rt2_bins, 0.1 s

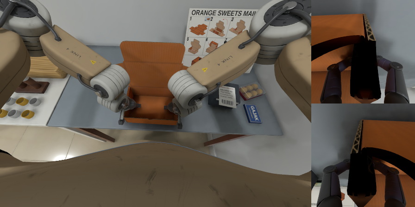R 321 -87 815, 34 0 -94, 2 100 0, 4, tips 0 -13 129, 0 8 130. L 329 139 814, 34 0 -94, 1 100 1, 4, tips 0 12 130, 0 -9 130. Base. Head 3 63. Camera 87 -1 1338, 45 2 -89, 4 -100 0

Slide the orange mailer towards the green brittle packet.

0 128 129 128 128 128 128 255 128 128 128 128 128 128 128 129 128 128 128 128 255 128 128 128 128 128 128 130 122 128 128 128
